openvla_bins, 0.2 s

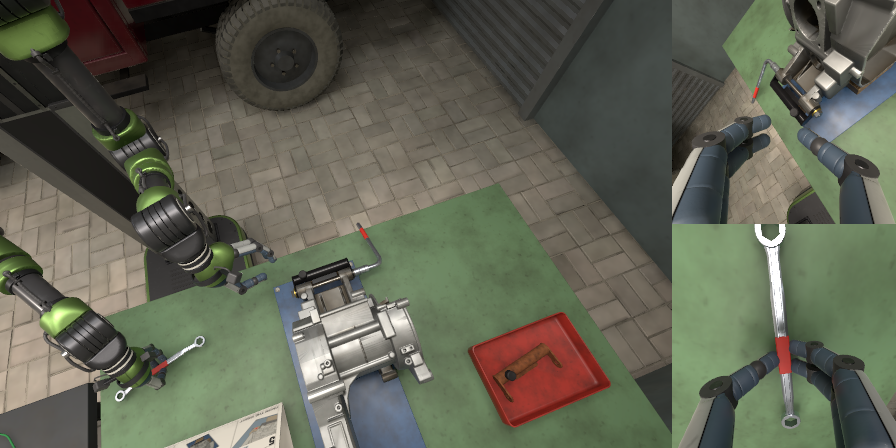R -445 362 823, 2 40 92, -58 -74 33, 8, tips 0 -13 144, 12 13 146, -12 13 146. L -158 94 712, 66 13 74, -32 94 12, 29, tips 0 23 145, 12 -22 147, -12 -22 146. Base. Camera 1682, -5 -44 -90

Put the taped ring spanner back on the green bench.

129 129 130 128 125 118 0 128 128 128 128 127 128 128 128 128 128 128 128 128 128 128 58 128 128 128 128 128 128 128 128 128 128 128 128
